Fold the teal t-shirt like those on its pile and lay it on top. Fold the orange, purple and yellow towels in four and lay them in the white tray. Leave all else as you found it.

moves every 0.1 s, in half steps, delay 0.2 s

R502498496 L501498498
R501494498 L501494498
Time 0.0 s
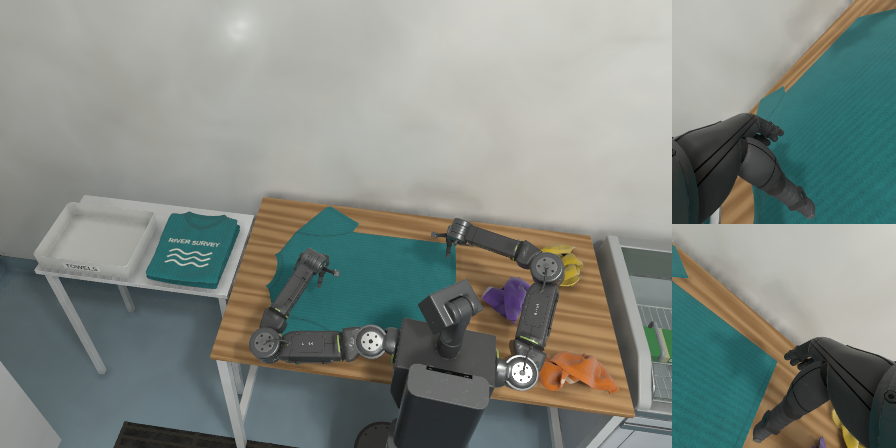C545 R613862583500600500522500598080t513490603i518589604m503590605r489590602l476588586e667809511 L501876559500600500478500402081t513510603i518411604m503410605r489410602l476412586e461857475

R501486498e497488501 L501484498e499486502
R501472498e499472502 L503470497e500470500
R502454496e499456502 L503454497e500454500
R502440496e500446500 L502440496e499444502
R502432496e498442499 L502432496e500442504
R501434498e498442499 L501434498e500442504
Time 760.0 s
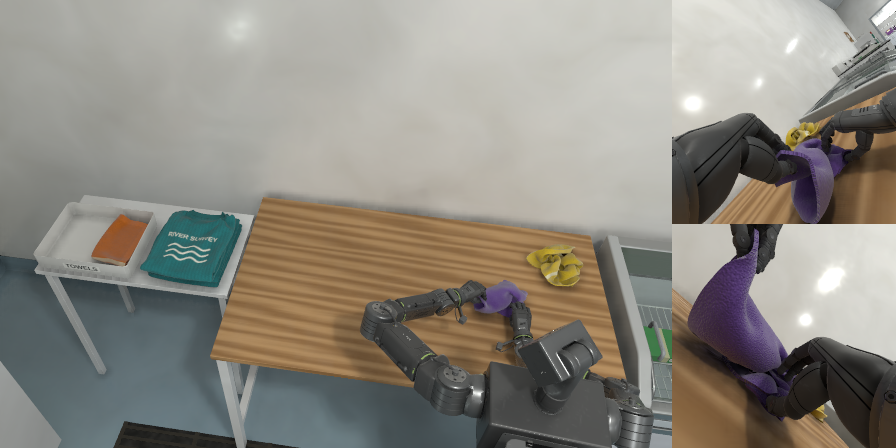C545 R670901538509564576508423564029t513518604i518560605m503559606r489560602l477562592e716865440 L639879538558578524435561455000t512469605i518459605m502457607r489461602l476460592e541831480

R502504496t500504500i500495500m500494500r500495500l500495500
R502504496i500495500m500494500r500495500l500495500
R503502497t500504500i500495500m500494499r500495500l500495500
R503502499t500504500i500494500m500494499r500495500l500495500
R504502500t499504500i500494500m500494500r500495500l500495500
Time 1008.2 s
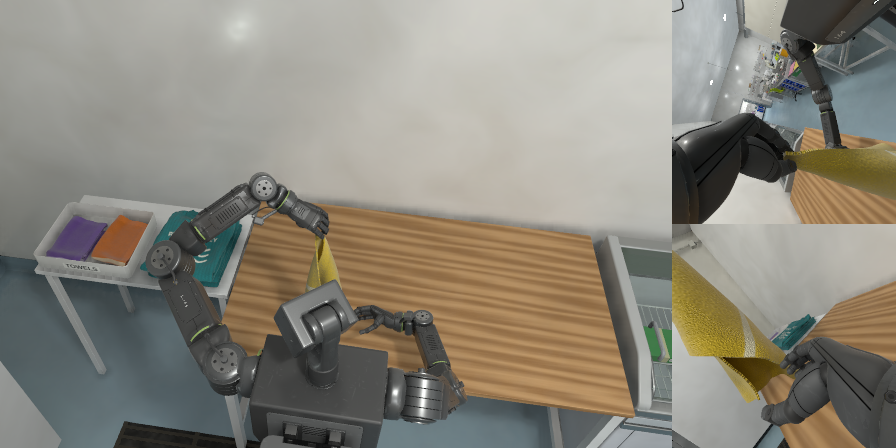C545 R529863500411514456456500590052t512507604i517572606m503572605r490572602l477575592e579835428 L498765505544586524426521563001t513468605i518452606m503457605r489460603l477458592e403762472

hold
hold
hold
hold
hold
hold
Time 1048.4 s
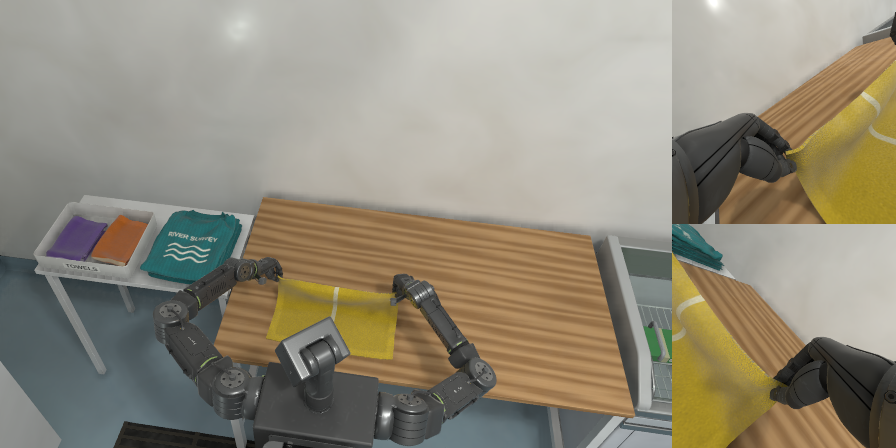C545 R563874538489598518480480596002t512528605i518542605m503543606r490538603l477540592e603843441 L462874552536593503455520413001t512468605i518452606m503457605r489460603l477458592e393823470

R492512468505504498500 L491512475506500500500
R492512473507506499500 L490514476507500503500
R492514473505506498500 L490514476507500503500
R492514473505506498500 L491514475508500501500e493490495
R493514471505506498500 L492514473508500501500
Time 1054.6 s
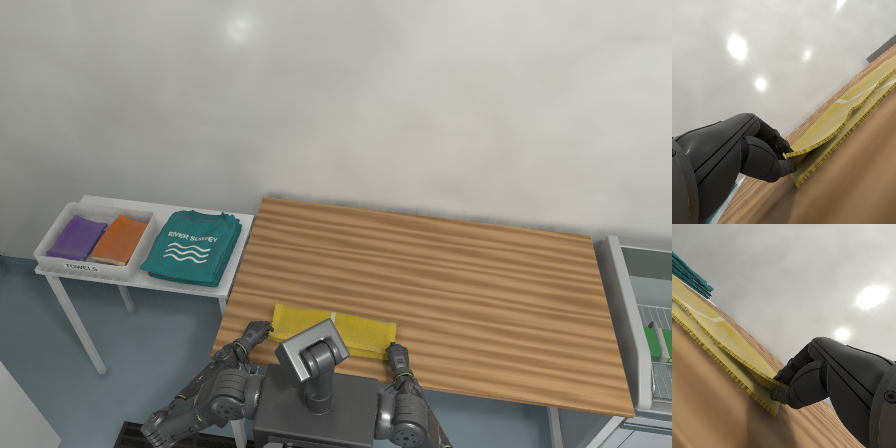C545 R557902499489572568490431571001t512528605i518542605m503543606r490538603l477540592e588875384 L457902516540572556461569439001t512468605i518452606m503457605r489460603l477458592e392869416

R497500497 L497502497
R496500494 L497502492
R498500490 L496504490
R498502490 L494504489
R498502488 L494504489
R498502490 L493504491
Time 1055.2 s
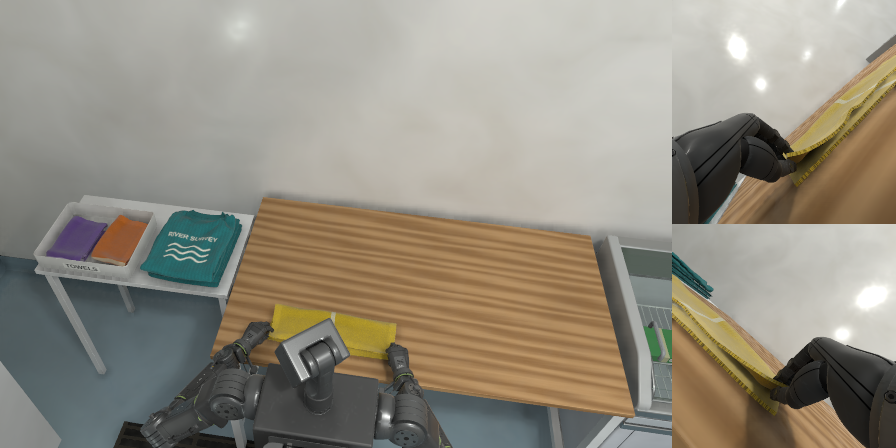C545 R557902498489572568490431571001t512528605i518542605m503543606r490538603l477540592e588875383 L457902515540572556461569439001t512468605i518452606m503457605r489460603l477458592e392869415

hold
hold
L497502497
hold
hold
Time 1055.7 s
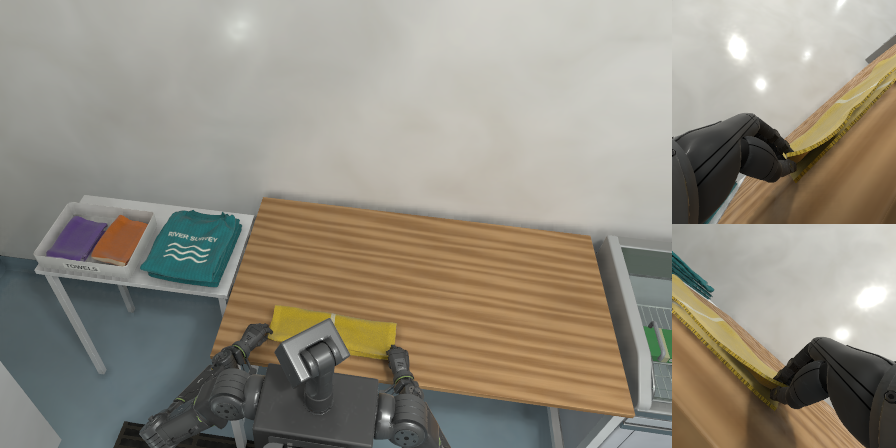C545 R558902496489572568490431571001t512528605i518542605m503543606r490538603l477540592e587875381 L456902514540572556461569439001t512468605i518452606m503457605r489460603l477458592e392869414

hold
R496498498t501503499i500499500m500501500r500502500l499501500 Lt500501500i500500499m500499501r500499500l500499500
Rt501499499i501509502m500507500r500506500l498508501 Lt500505500i500495500m500493501r500491501l499493501
R499496497t501493500i500514501m500510500r499519502l498517501 L496500498t500511500i500491500m500487500r500487500l499484501
R499496497t501491500i500516500m500513500r499518500l500518500 L496498498t500511500i500490500r500486500l500483500
R499494497m500511500r500513499 Lm500490500r500487500
Rr501506498l501505499 L497498497m500495500r501492499
R496496498r501503499l501503499 Lt500502500l501497500
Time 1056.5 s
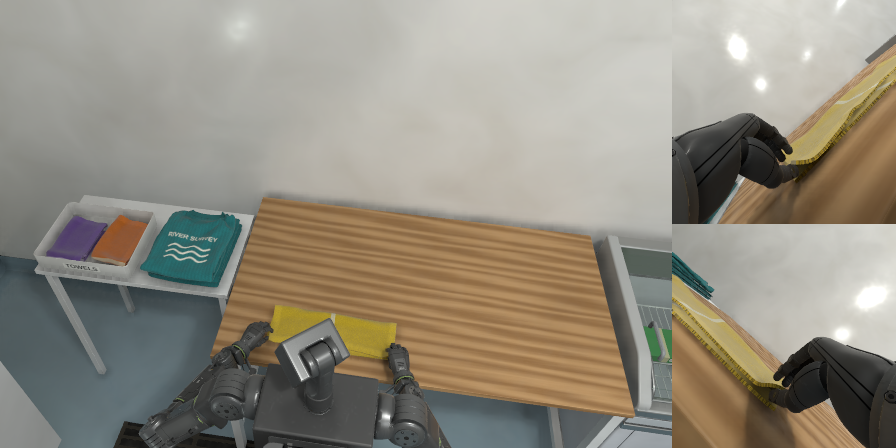C545 R558902496489572568490431571016t513524605i518552607m503552605r489553604l475554593e588875381 L456902514540572556461569439018t512476605i518445605m503446605r489449603l476445593e391869413

R496496498 L497498497
R496496498 L496498498r500499500
R498496499 L496498498
hold
hold
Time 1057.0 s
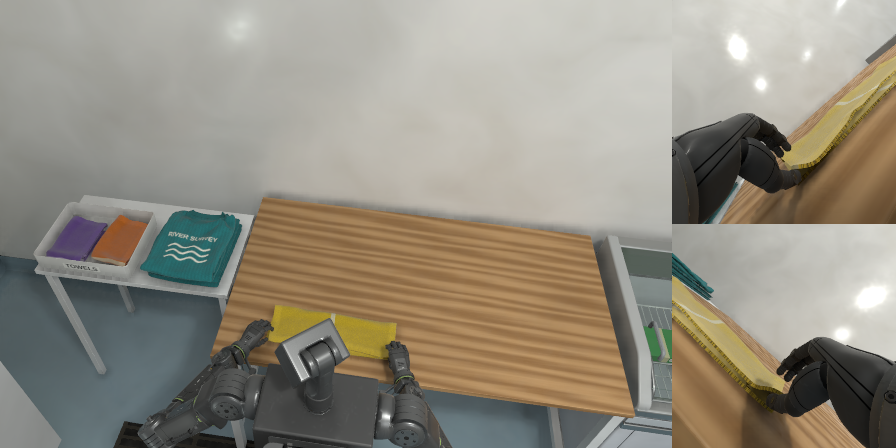C545 R558901496489572568490431571027t513519605i518559606m503559605r490559602l477561592e589874381 L456901513540572556461569439026t512480605i518442605m503441605r490441602l477439592e391868413

hold
R497498492 L494500493
R497496486 L490500487
R500494480 L488498482
R500494478 L486498481
R500496478 L486498481
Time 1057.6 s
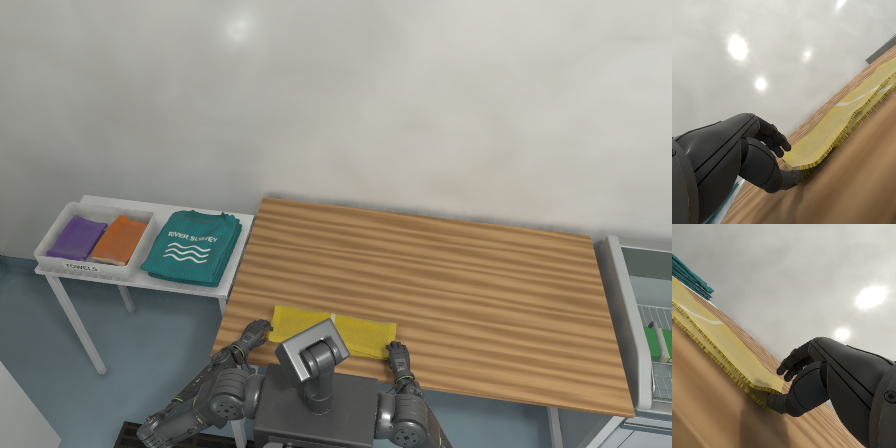C545 R558900495489572568490431571027t513519605i518559606m503559605r490559602l477561592e589874380 L455900513540572556461569439026t512480605i518442605m503441605r490441602l477439592e390867412

R500496478 L486498481
R498496478 L484498480
R500496478 L484498480
R500496478 L486498481
R500496478 L486500481
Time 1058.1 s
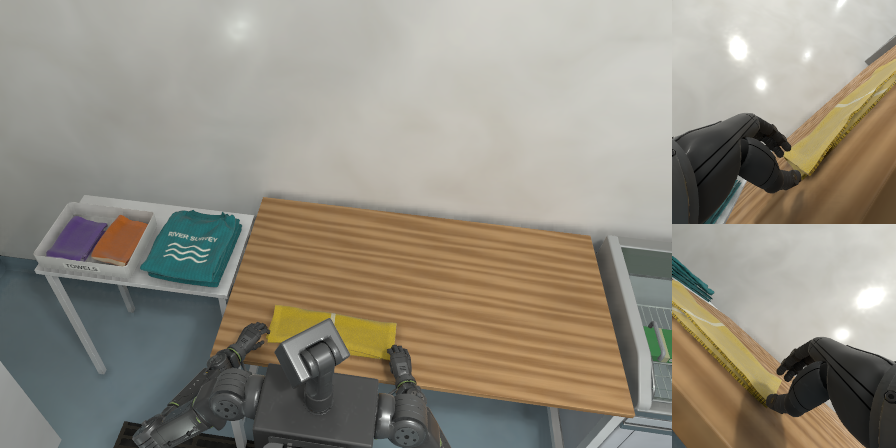C545 R558899490489572568490431571027t513519605i518559606m503559605r490559602l477561592e589872375 L453899509540572556461569439026t512480605i518442605m503441605r490441602l477439592e389866409

hold
L492502492
hold
R496500500
hold
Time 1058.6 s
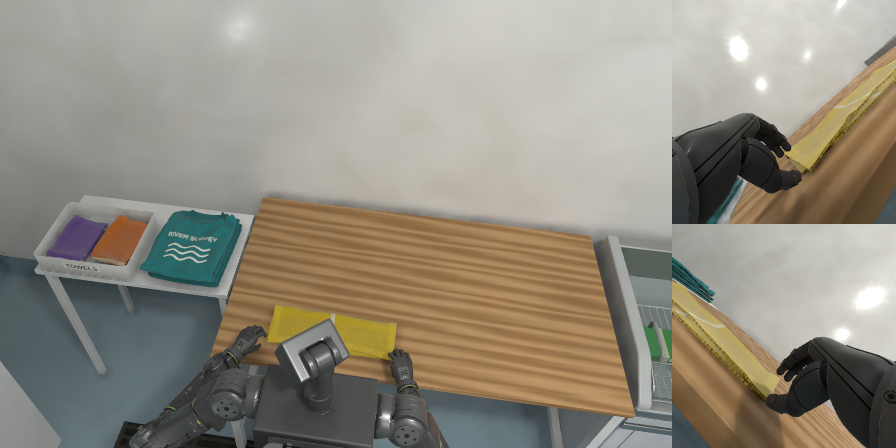C545 R559898487489572568490431571027t513519605i518559606m503559605r490559602l477561592e588871371 L451899506540572556461569439026t512480605i518442605m503441605r490441602l477439592e388865405

hold
R505492504493498501500 L510490508496506505500t500505500i500494500m500495500r500495500l500495500
R516482509485494500500e593438537 L522476520490512509500t500511500i500489500m500489500r500489500l500490500
R523476512478492500500e618412554 L530466528486518514500t500516500i500484500m500485500r500487501l500487499
R526476515476490501500 L531464530484518517500t500516500i500485500m500484500r500486500l500488498
R526474515474490500500 L527464529483518519500r500489500
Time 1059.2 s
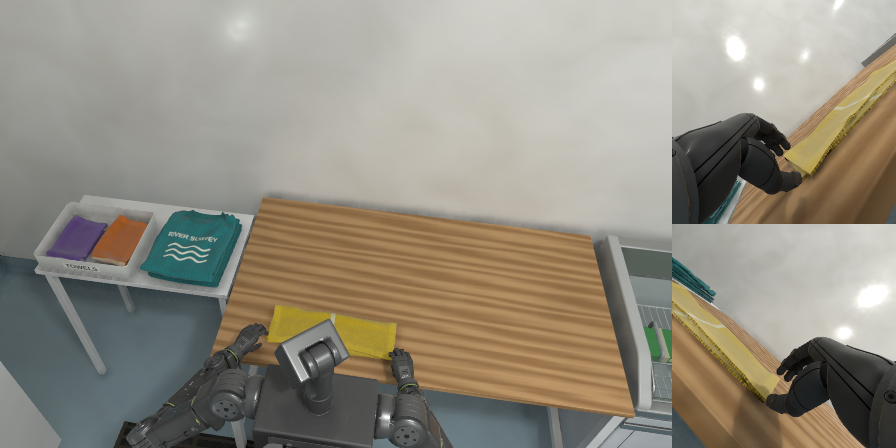C545 R560897487488574566489433573027t513519605i518559606m503559605r490559602l477561592e594868374 L453897507541574554458567439035t512484605i518437605m503437605r490436602l477434592e385862410

R526474515474490500500 L523464527482518518500i500495500
R527474513474490500500 L521464528482518518500
R527474513476492501500 L521466528482518518500
R526476511480492500500 L528478522486520518500
R525478508485492500500 L540490514490526518500
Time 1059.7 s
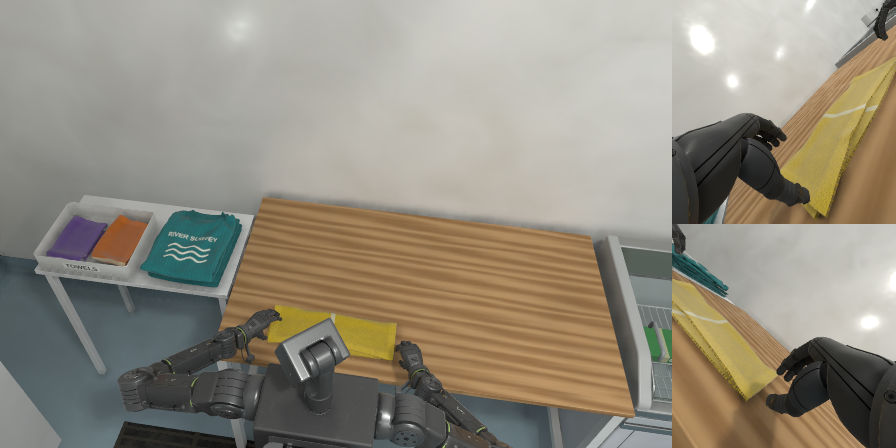C545 R566892489483584551484446583027t513519605i518559606m503559605r490559602l477561592e614849388 L461889513537584539442554439066t512500605i518422605m503421605r490421602l477422590e376842435

R525482508487492499500 L550500510493530517500
R525482508489494500500 L555502508495532517500
R523484507489494500500 L557504509495532517500
R524484506489494500500 L557506509495532517500
R524484506489492500500 L554506510495532517500
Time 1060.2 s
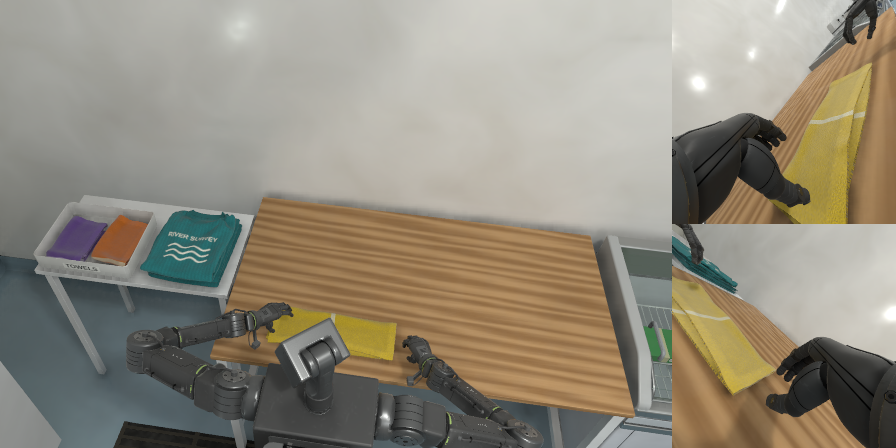C545 R571888491481590540479456588027t513519605i518559606m503559605r490559602l477561592e621834395 L469887516533591527427542447066t512500605i518421605m503421605r490421602l477422590e379828453

R526482506489492500500 L554504510495532517500
R524484504489492500500 L554504512495530517500
R519486501489492500500 L554504512495530517500
R518486499489492500500 L552506511495530517500
R513484499489492500500 L554504512495532517500
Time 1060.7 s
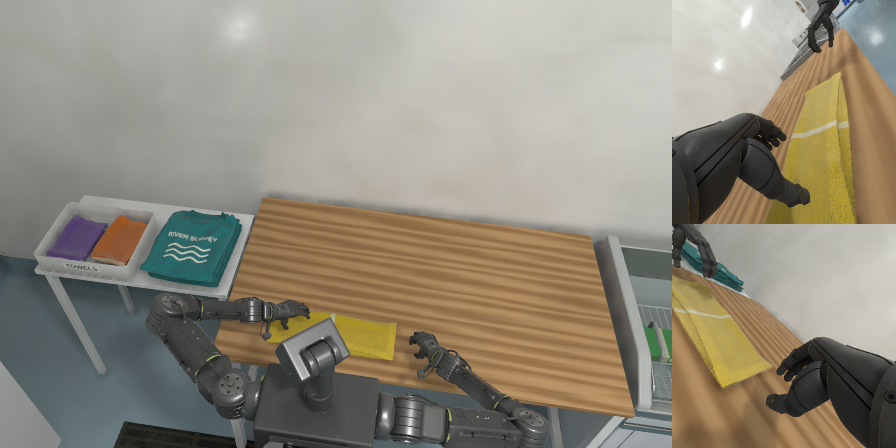C545 R577885492479592532474463589027t513519605i518559606m503559605r490559602l477561592e623825397 L482888518527595517412531464066t512500605i518421605m503421605r490421602l477422590e394812472

R515484500489494500500 L554504510495532517500e639440556
R510484502491492501500 L556504510495530517500e626460541
R510484502491492501500 L557504509495530517500e614480532
R509482504491492501500 L557506509495530517500e612490527
R512482503489494500500 L558506507495532517500e614492522
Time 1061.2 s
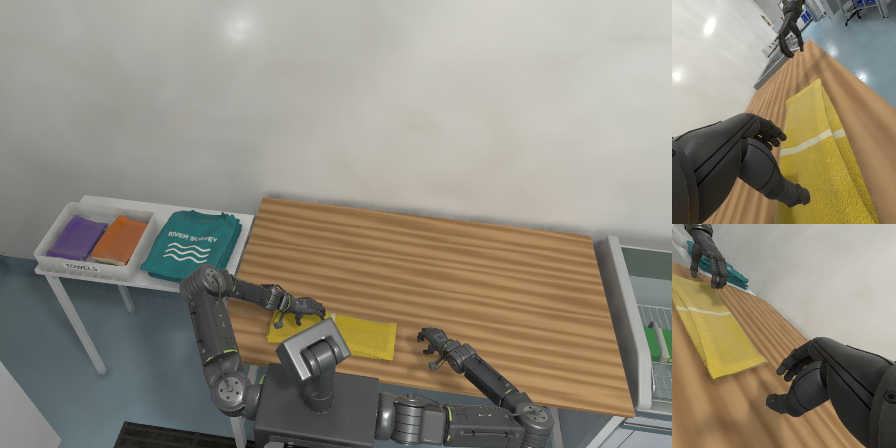C545 R583882493477595524470470591027t513519605i518559606m503559605r490559602l477561592e624820398 L493889520518598508403519483066t512500605i518421605m503421605r490421602l477422590e417799484

R514482504489494500500 L559506505495532517500e616498518
R516482504489492500500 L559506505495532517500e618506514
R514484504489492500500 L554506505496528516500
R507488503 L538506503498520510500
hold
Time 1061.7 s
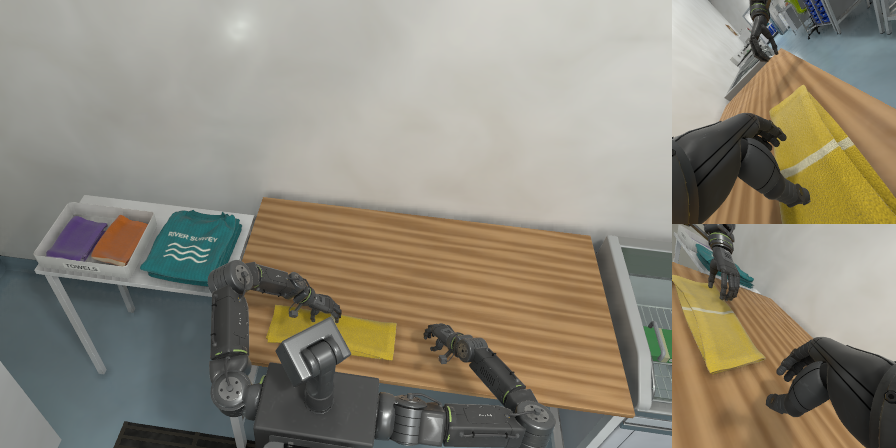C545 R588878493476596516465476591027t513519605i518559606m503559605r490559602l477561592e624818398 L505890521507600501400507505066t512500605i518421605m503421605r490421602l477422590e435798489

hold
hold
L496500498500500500500
hold
hold
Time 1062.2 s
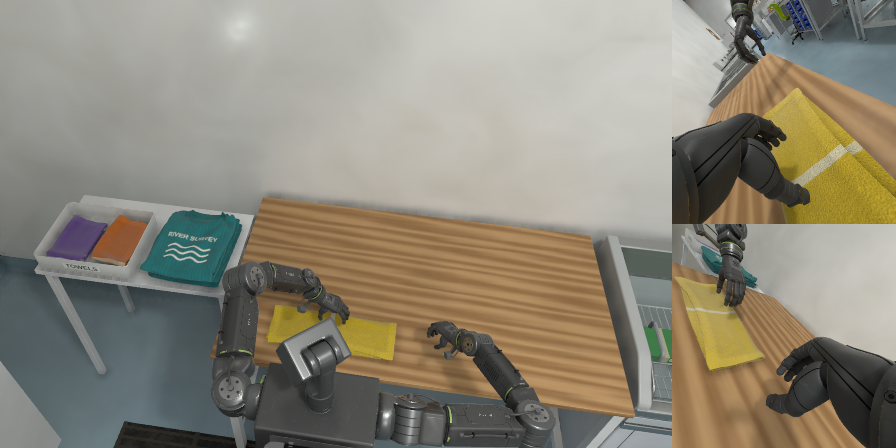C545 R590877494476596512463479591027t513519605i518559606m503559605r490559602l477561592e624818399 L510891522502600500401502514066t512500605i518421605m503421605r490421602l477422590e442800489

L499516497500502500500
L499530493e520530504
L499542491500504500500e517544505
L497546492e514546504
L497546492e514548504
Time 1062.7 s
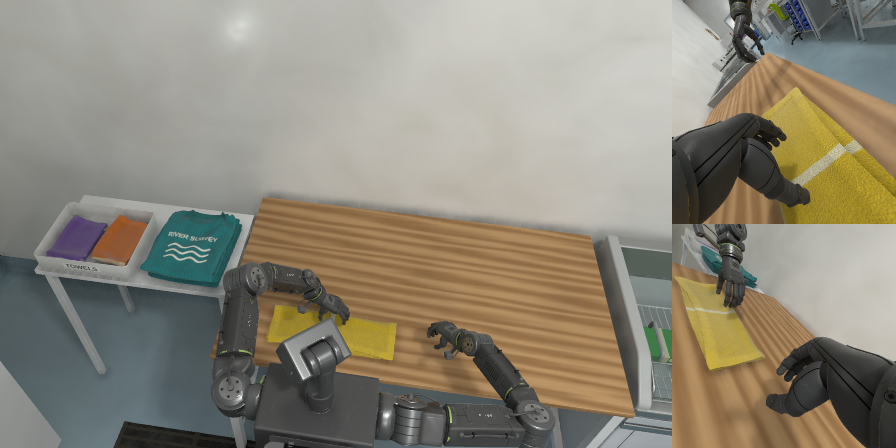C545 R590877494476596512463479591027t513519605i518559606m503559605r490559602l477561592e624818399 L510892522502600500401502514066t512500605i518421605m503421605r490421602l477422590e443801489

L498544490500502500500e518546503
L499536493e521536502
L497526497e522526500
Re499504497 L497518497e520520500
L496516498e522518500
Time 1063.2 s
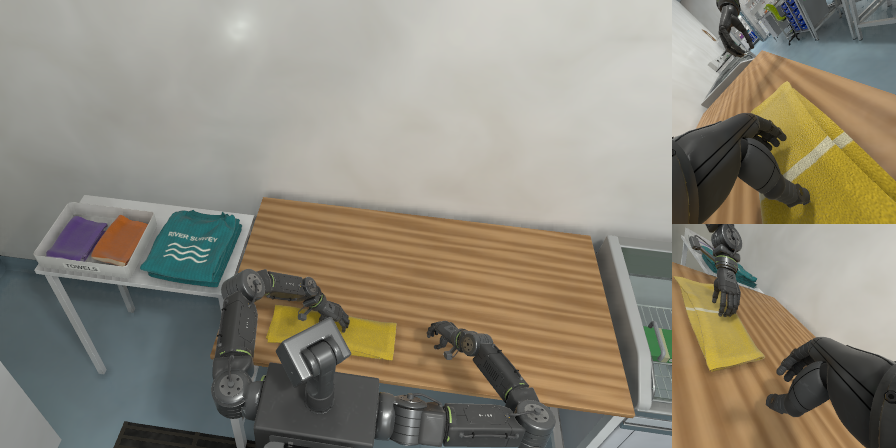C545 R590877494476596512463479591027t513519605i518559606m503559605r490559602l477561592e624819399 L510901520502600499401502516066t512500605i518421605m503421605r490421602l477422590e441811490

L496514498e520516500
L498514499e520518500
Re500496500 Le521512502
hold
L496504498
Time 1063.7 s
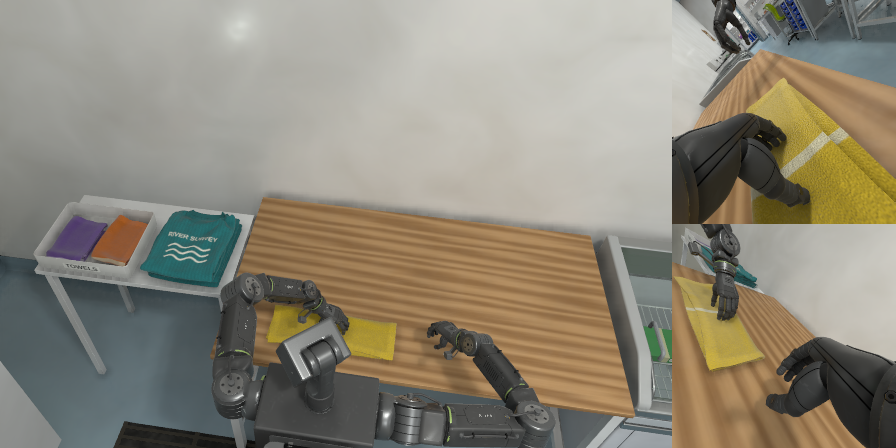C545 R590877494476596512463479591027t513519605i518559606m503559605r490559602l477561592e624819399 L510904520502600499401502516066t512500605i518421605m503421605r490421602l477422590e440815490

hold
hold
hold
Lt500495500i500505500m500506500r500505500l500509501
Lt500490500i500511500m500511500r500511500l500515501
Lt500489500i500512500m500512500r500512500l500515501
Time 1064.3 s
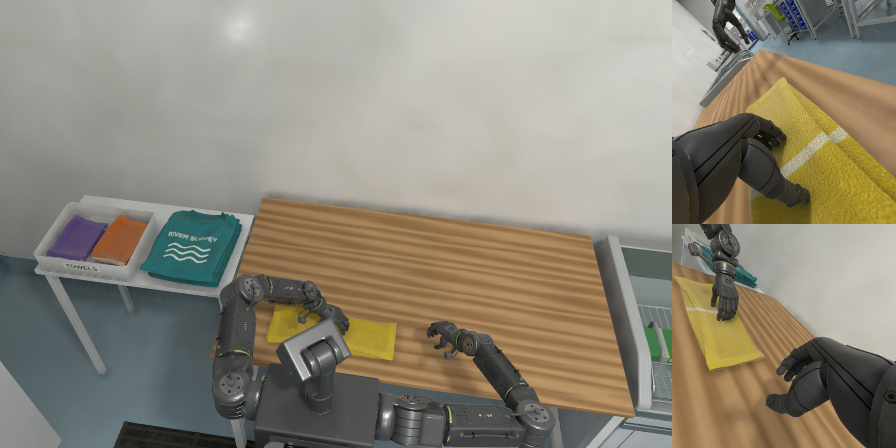C545 R590877494476596512463479591027t513519605i518559606m503559605r490559602l477561592e624818399 L510904520502600500401502516066t512500605i518422605m503421605r490421602l477422590e439816490

Lt500488500i500512500m500512500r500512500l500513500
Lt500489500i500512500m500512500r500512500l500512500
Lt500489500i500512500m500512500r500512500l500511500
Lt500489500i500513500m500512500r500512500l500505500
L496506498t501489500i500512500m500512500r500511500l500503500
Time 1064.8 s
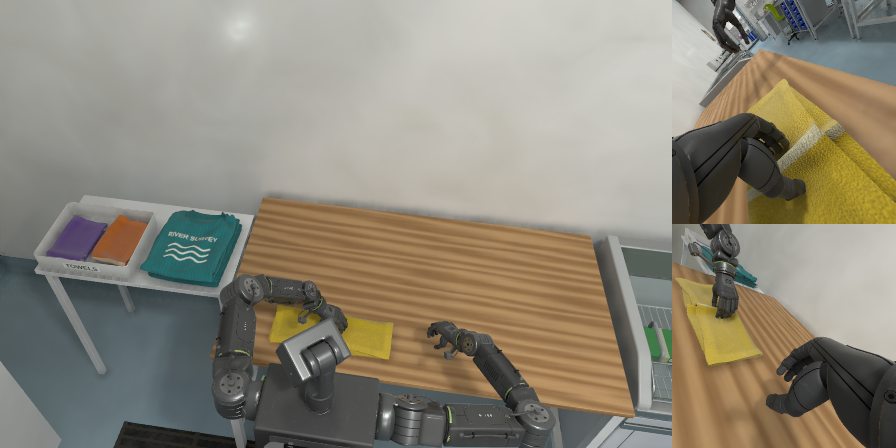C545 R590877494476596512463479591027t513519605i518559606m503559605r490559602l477561592e624818399 L510904520502600500401502516042t512490605i518436606m503436605r490436602l477442592e439816490

Lt501488500i500507500m500506500r500506500
Lt501486499i500506499m500506499r500504500
Lt501490498i499508498r500506500l500505500
Lt502479493i499515495m501509497r500508500l500507500
Lt504470487i499521492m501511496r500508499l501507500
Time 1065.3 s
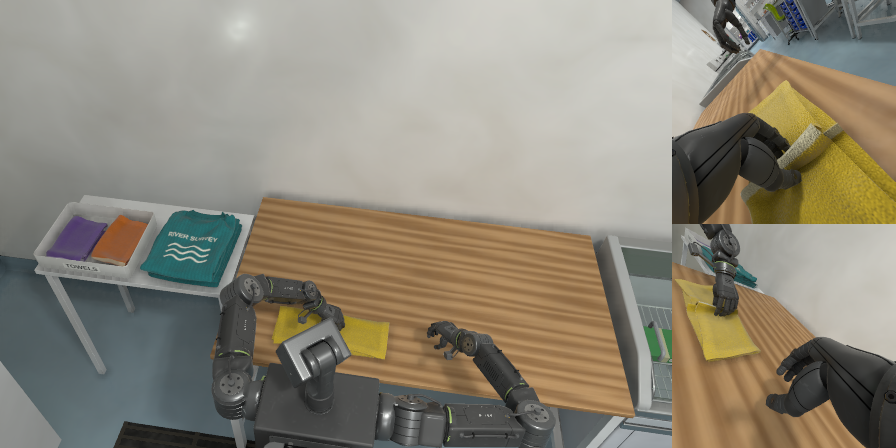C545 R590877494476596512463479591027t513519605i518559606m503559605r490559602l477561592e624818399 L510904520502600500401502516019t512479605i518448606m503448606r490450603l476449592e439816490

Lt504470486i499520492m501511496
Lt504473488i500517493
Lt504474489l500502500
L496506498t503476490i501516494r500504500l500502500
Lt501480493i498513495m500507498l500503500
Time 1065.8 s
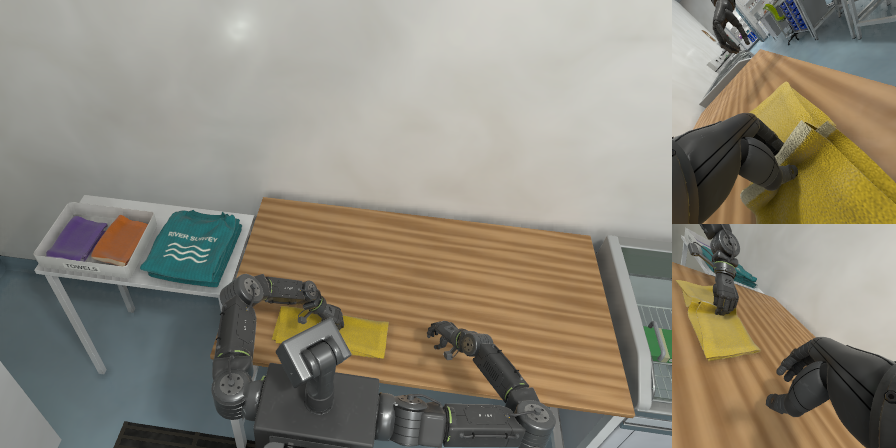C545 R590877494476596512463479591027t513519605i518559606m503559605r490559602l477561592e624818399 L510904520502600500401502516007t513473604i515454605m504453605r489457603l477456592e439816490

Lt500484495i498511496m500506498
Lt499488497i498509498m500505499r500503499l500502500
Lt500490498i499508498m500504499
Lt499491498i499507498
Lt499490498r501502499
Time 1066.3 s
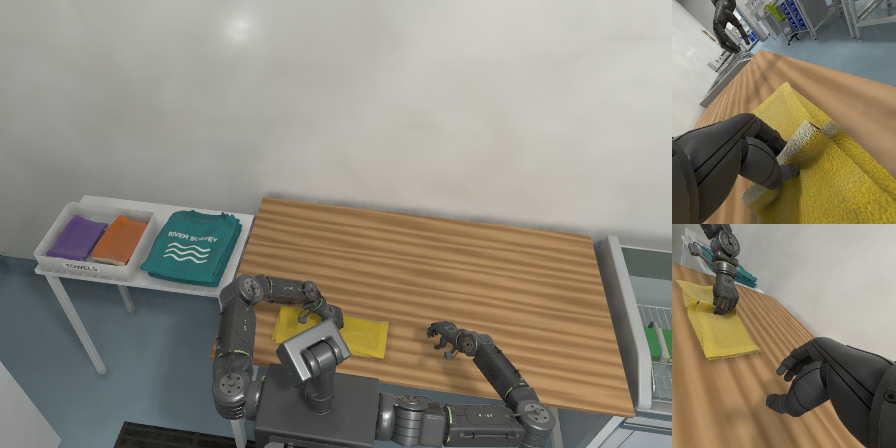C545 R590877494476596513463479591027t513519605i518559606m503559605r490559602l477561592e624818399 L510904520502600500401502516008t514475605i518455606m504454605r489459603l477460592e439816490

Lt500490498i500504499
Lt499491498i500503499m500503499
hold
Lt499492498i500503499
hold
Li500502499
hold
Lt499492499
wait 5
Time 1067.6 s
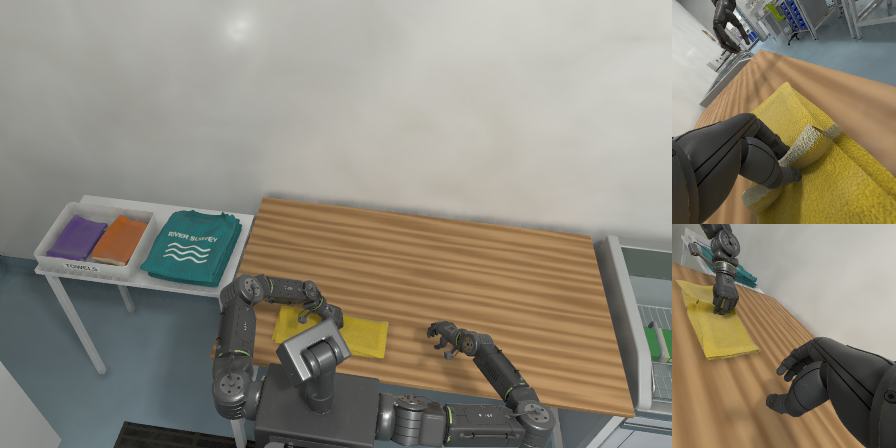C545 R590877494476596512463479591027t513519605i518559606m503559605r490559602l477561592e624818399 L510904520502600500401502516009t514478606i518458605m504456606r489461602l477460592e439816490

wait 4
L494502498
L494496498e513496499
L496490498e513494499
L496484498e514494502
L496482498
L497482497
L498482499
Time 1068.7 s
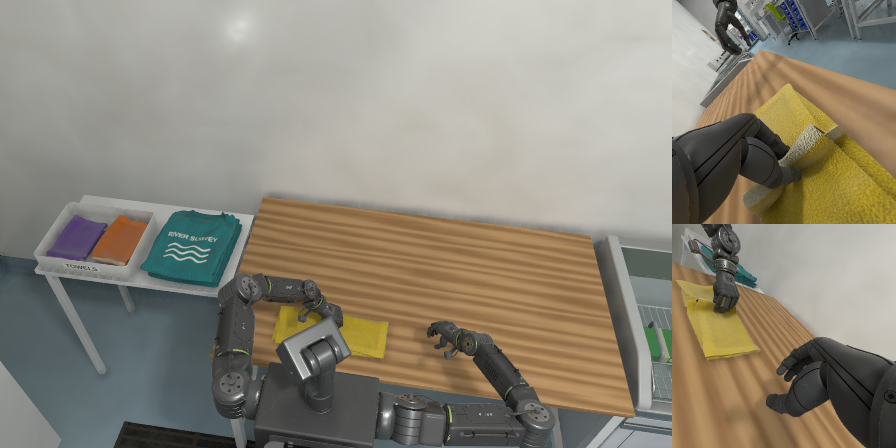C545 R590877494476596512463479591027t513519605i518559606m503559605r490559602l477561592e624818399 L510902520502600499401502516009t513479606i518458605m504456606r489461602l477460592e438815490

L498480499
L496474498501500498500m500502500
L496466498
L496460498500500496500
L496458498
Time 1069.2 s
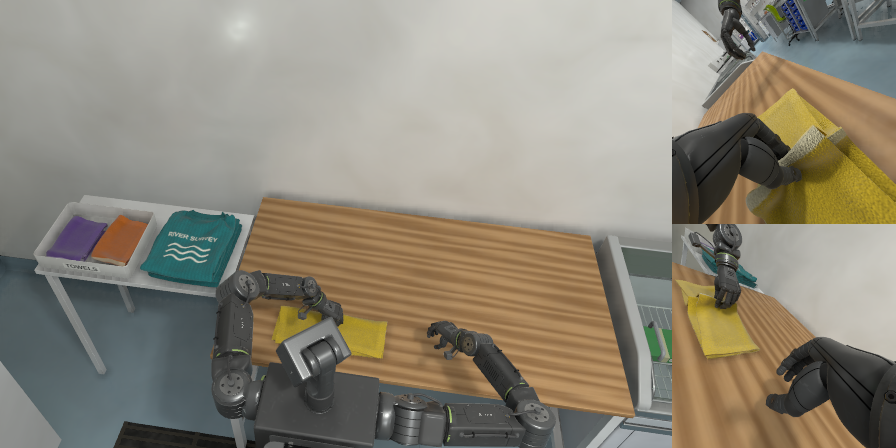C545 R590877494476596512463479591027t513519605i518559606m503559605r490559602l477561592e624818399 L510898520502600500401502516008t513478606i518458605m504457606r489461602l477460592e437812490

L496456498500500496500i500502499
L496456498500500496500
L496456498
L496458498497500497500t499491498m500502499
L496456498497500497500
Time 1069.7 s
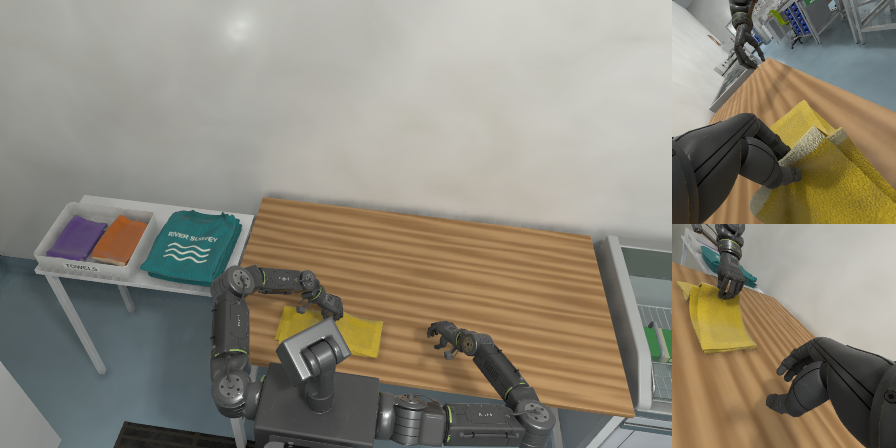C545 R590877494476596512463479591027t513519605i518559606m503559605r490559602l477561592e624818399 L510889520505600500401505516008t513479606i518458605m504457606r489461602l477460592e433806489

L496460498
L496470498499500497500
hold
hold
hold
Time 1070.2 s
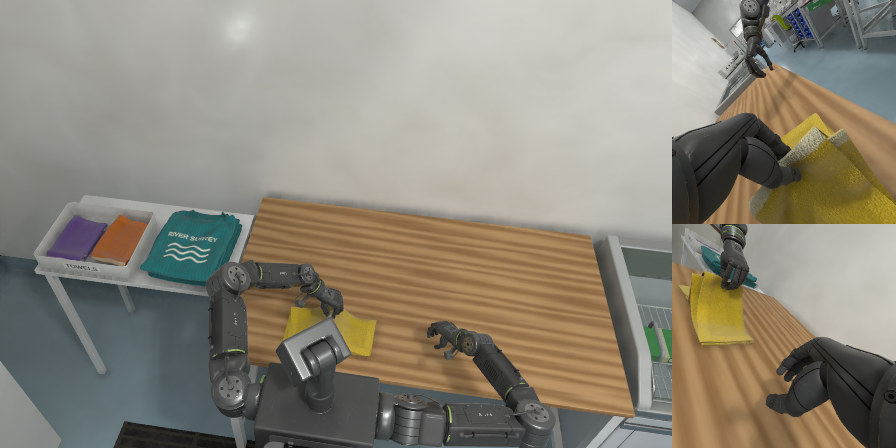C545 R590877494476596512463479591027t513519605i518559606m503559605r490559602l477561592e624818399 L510881520507600499401507516008t513478606i518458605m503457606r489461602l477460592e431801489

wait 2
R490498498
R490492498 L496494498
R489482500e501484498 L496482498e527478503
R491468501e500470500 L496468498e527464503
R492454499e500456500 L497456497e527450503
R492442499e501448498 L497444497e527442503
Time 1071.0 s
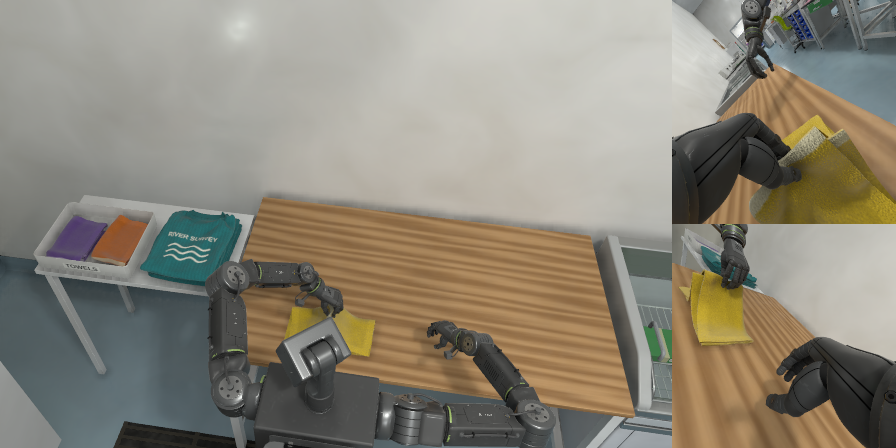C545 R590876494476596512463479591027t513519605i518559606m503559605r490559602l477561592e624817399 L510879520507600498402507516008t513478606i518458605m503457606r489461602l477460592e431800488

R492440499e499446497 L496442498e527440503
R490440498e501444498 L496442498e527438503
R490440498e501444498 L498442499e527438503
R491442501e501444498 L498442499e529438503
R491442501e500444500 L498442499e529438503
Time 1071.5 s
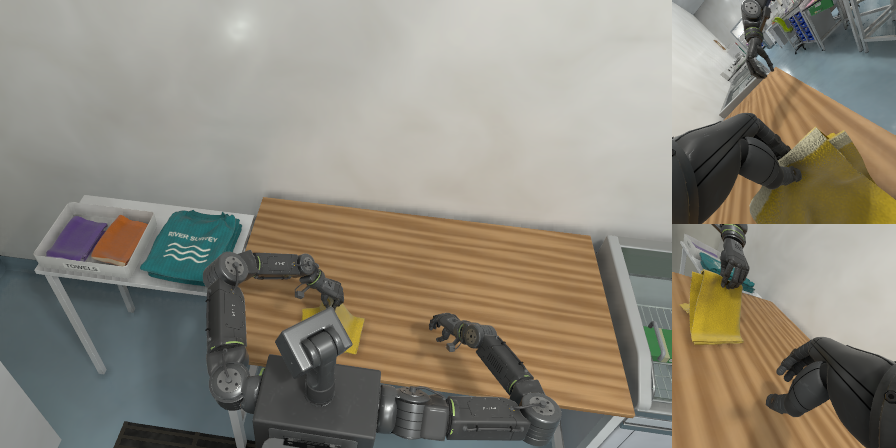C545 R590865494476596512463479591027t513519605i518559606m503559605r490559602l477561592e624807399 L510868520507600499402507516008t513478606i518458605m503457606r489461602l477460592e430789488

R491442501e500442500 L496444498e529438503
R490442498e501440498 L497444497e529438503
R490444498e501442498 L496444498e529438503
R492442499e501442498 L496444498e529438503
R492440499e501442498 L496442498e529436503
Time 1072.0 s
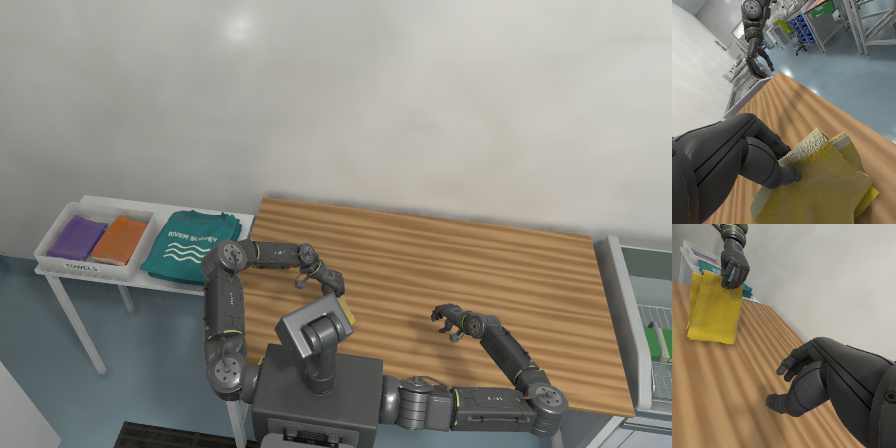C545 R590853494476596512463479591027t513519605i518559606m503559605r490559602l477561592e624795399 L510856520507600498402507516008t513478606i518458605m503457606r489461602l477460592e430777488

R491442501e500442500 L496442498e529438503
R489444500e500442500 L496442498e529438503
R489442500e501440498 L496442498e529438503
R490442498e501440498 L496442498e531438504
R490440498e501440498 L497442497e531438504
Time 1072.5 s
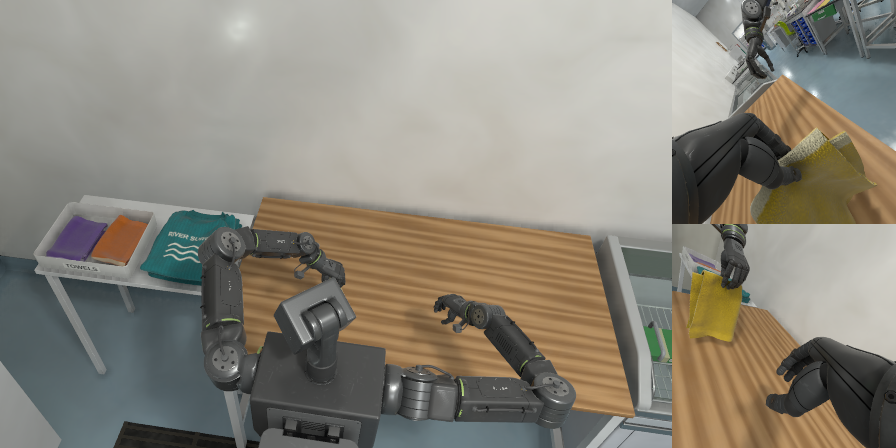C545 R590841494476596513463479591027t513519605i518559606m503559605r490559602l477561592e624784399 L510844520507600499402507516008t513478606i518458605m503457606r489461602l477460592e430765488

R490446498e501442498 L497446497e531440504
R490454498e500446500 L496456498e533446505
R489468500e500460500 L496468498
R491480501
hold
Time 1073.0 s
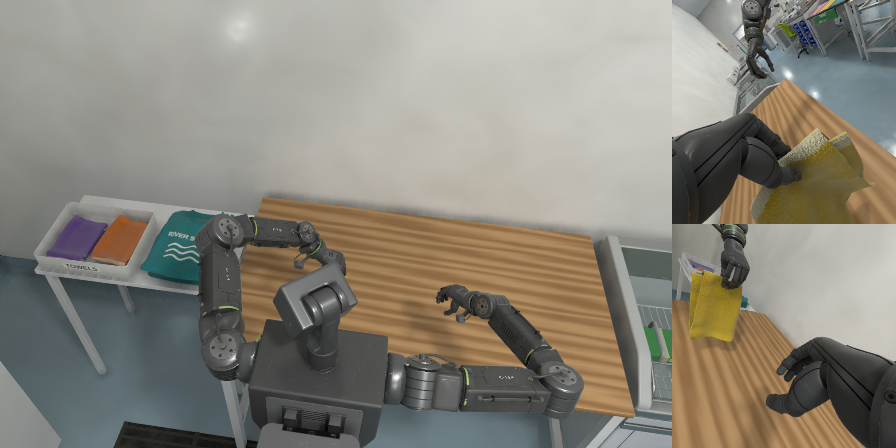C545 R590829494476596513463479591027t513519605i518559606m503559605r490559602l477561592e624772399 L510833520507600499402507516008t513478606i518458605m503457606r489461602l477460592e430754488

hold
R490498498
hold
hold
hold
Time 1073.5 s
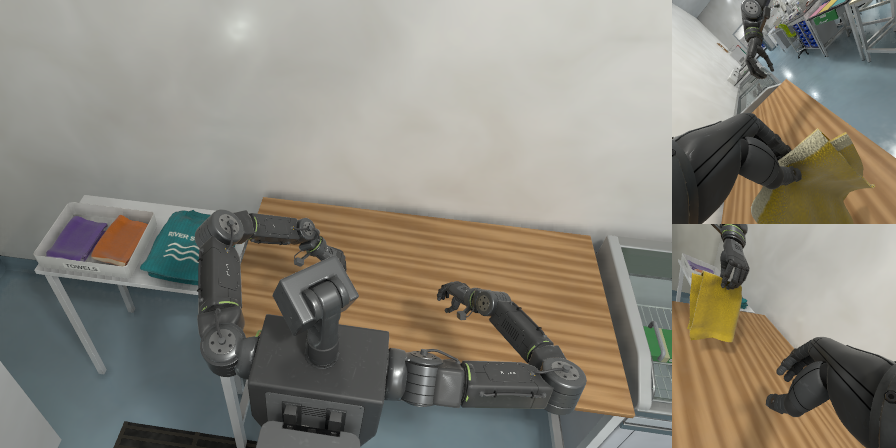C545 R590827494476596512463479591027t513519605i518559606m503559605r490559602l477561592e624769399 L510831520507600498402507516008t513478606i518458605m503457606r489461602l477460592e430751488

hold
hold
hold
hold
hold
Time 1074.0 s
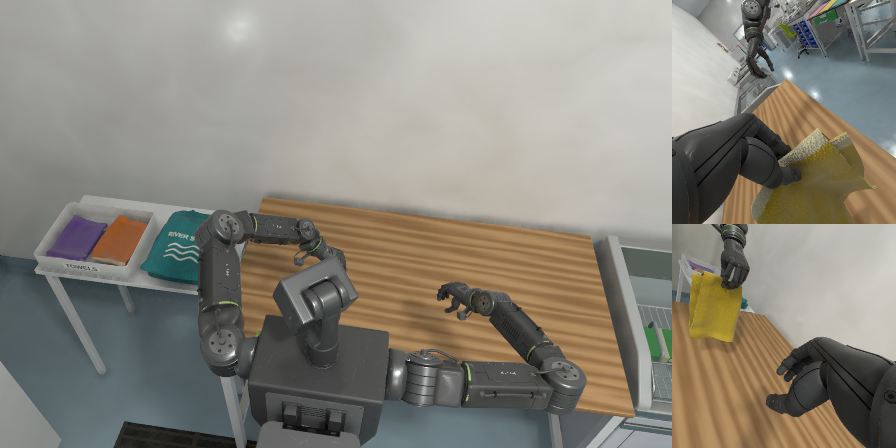C545 R590827494476596513463479591027t513519605i518559606m503559605r490559602l477561592e624769399 L510831520507600498402507516008t513478606i518458606m503457606r489461602l477460592e430751488

hold
hold
Li499503499
hold
hold
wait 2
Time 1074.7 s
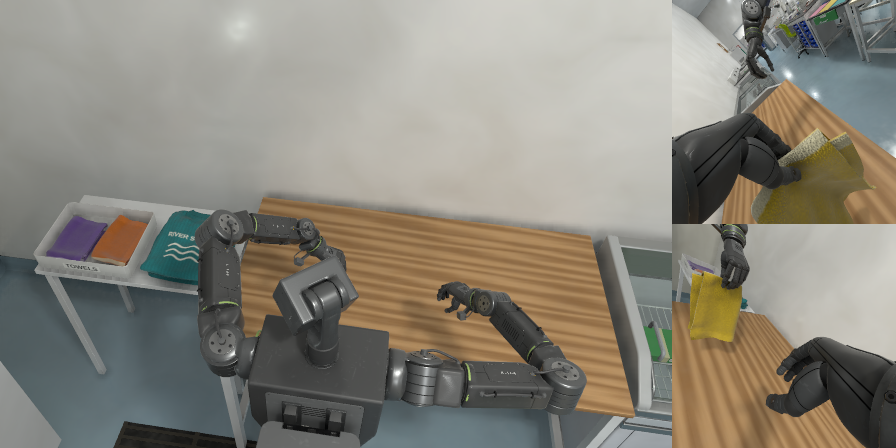C545 R590827494476596513463479591027t513519605i518559606m503559605r490559602l477561592e624769399 L510831520507600498402507516008t513478606i518457606m503457606r489461602l477460592e430751488

hold
hold
hold
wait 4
L496486498
L496474498
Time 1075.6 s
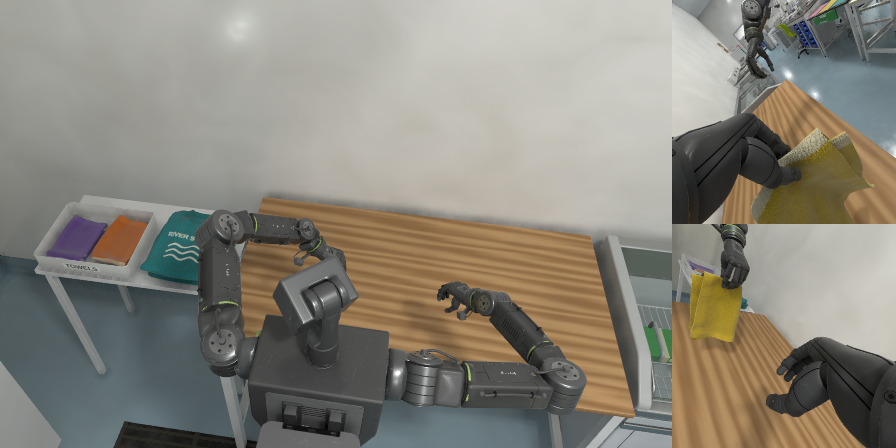C545 R590827494476596513463479591027t513519605i518559606m503559605r490559602l477561592e624769399 L510831520507600498402507516008t513478606i518457606m503457606r489461602l477460592e430751488

L494462498503500499500
L494460498
L494458498
L494460498
L496472498
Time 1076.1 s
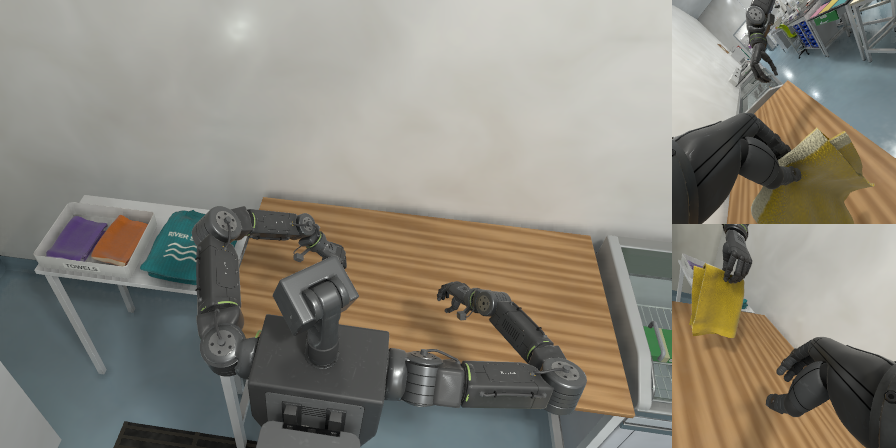C545 R590827494476596513463479591027t513519605i518559606m503559605r490559602l477561592e624769399 L510825520507600500402507516008t513478606i518457606m503457606r489461602l477460592e429747487

hold
hold
hold
hold
hold
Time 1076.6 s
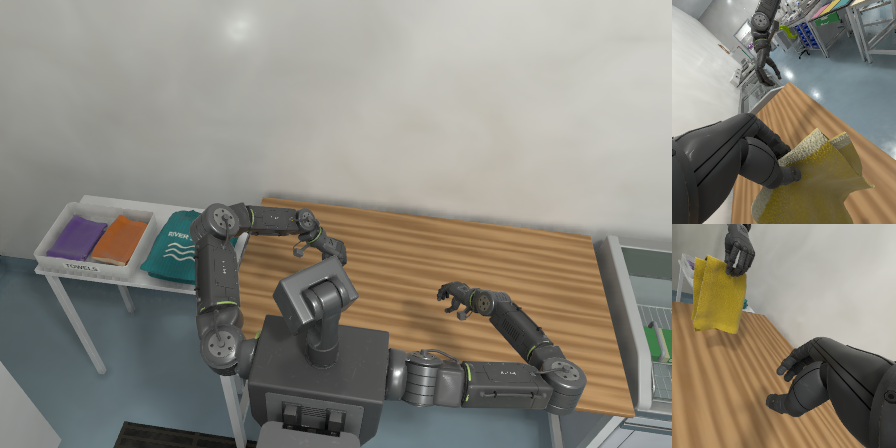C545 R590827494476596513463479591027t513519605i518559606m503559605r490559602l477561592e624769399 L510820520507600500402507516008t513478606i518457606m503457606r489461602l477460592e429744487

L494500498
L494498498
hold
L494500498
hold
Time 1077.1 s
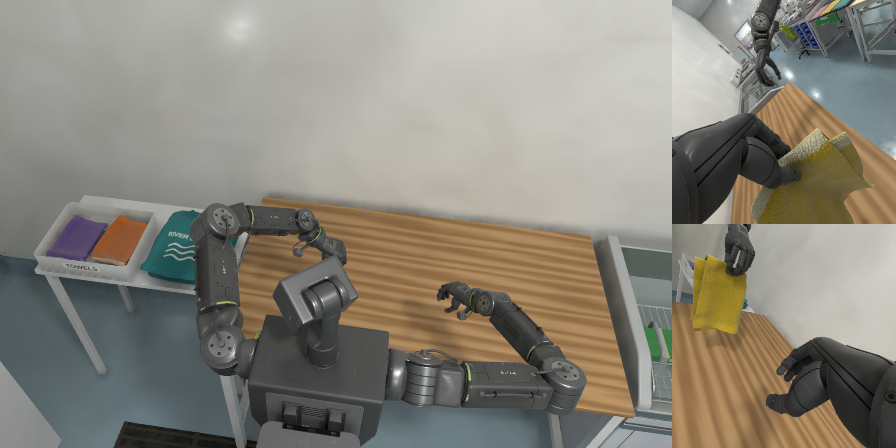C545 R590827494476596513463479591027t513519605i518559606m503559605r490559602l477561592e624769399 L510820520507600500402507516008t513478606i518457606m503457606r489461602l477460592e428744487

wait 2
B500502499
B498507497
B497515495
B496523492
B494530490
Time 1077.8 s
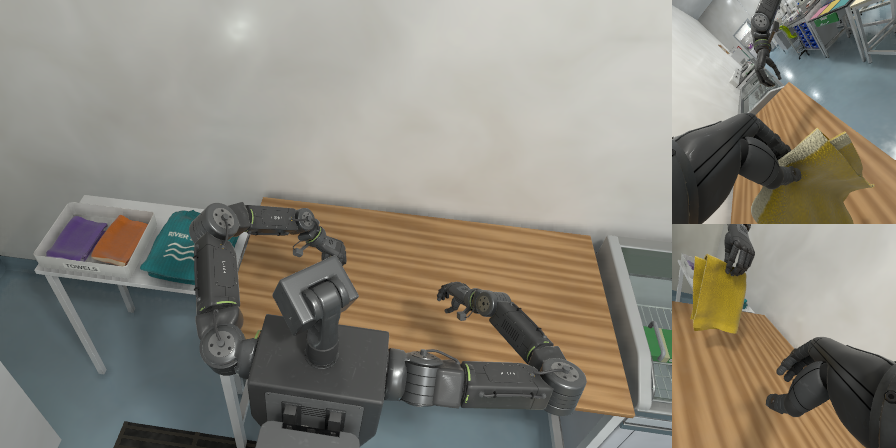C545 R590827493475596513464479591027t513519605i518559606m503559605r490559602l477561592e623769398 L510820520507600499402507516008t513478606i518457606m503457606r489461602l477460592e427744487

B492538487
B492547485
B491552483
B490554481
R515508500 B489556479
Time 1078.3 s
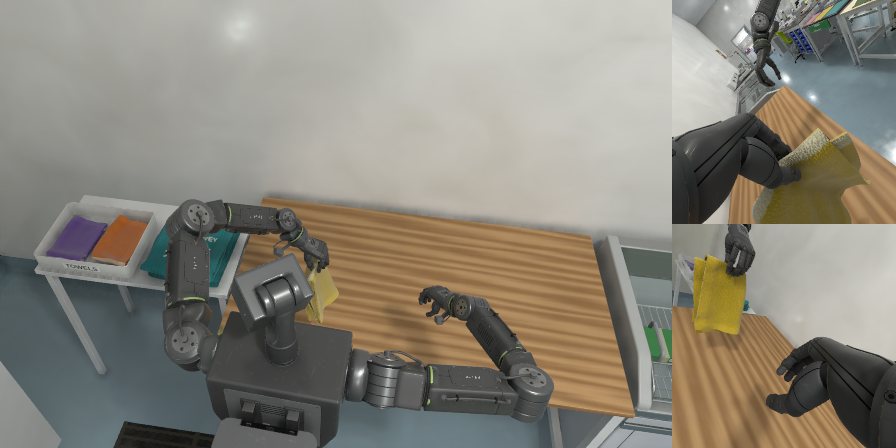C545 R573826489477596513467479592027t513519605i518559606m503559605r490559602l477561592e605768392 L495820519508600499402508520008t513478606i518457606m503457606r489461602l477460592e416743489

R509504499 B489559478
R501500498501500498500 B488563477
B487567476
B487569476
B487570476
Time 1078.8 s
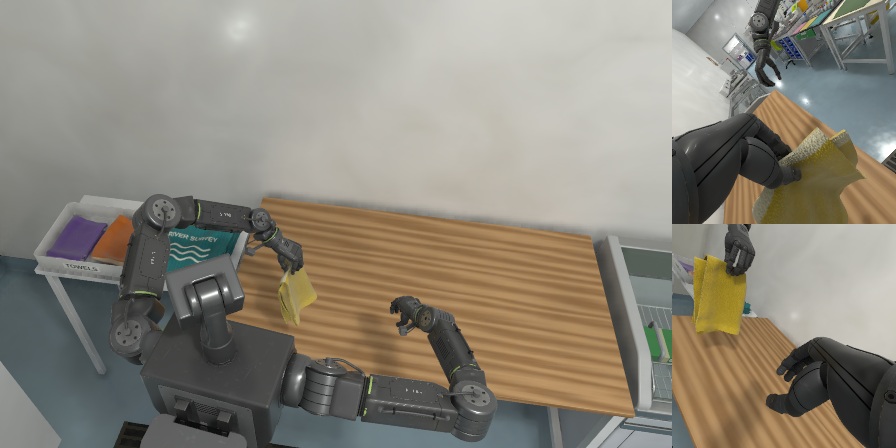C545 R551827481477596515475479595027t513519605i518559606m503559605r490559602l477561592e572768382 L475820517507600499404507528008t513478606i518457606m503457606r490461602l477460592e393743494

B487569476
B488568475
B488567476
B488565477
R496500498 B489561479
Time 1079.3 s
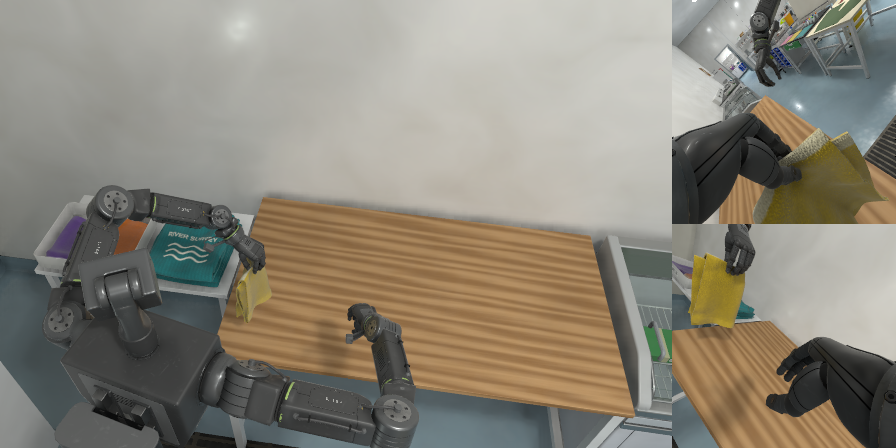C545 R520827474480596517484479596027t513519605i518559606m503559605r490559602l477561592e533768374 L447820518507600498407507537008t514478606i518457606m503457606r490461602l477460592e365744502

B490557480
B490552482
B491546483
B492540486
B493534488
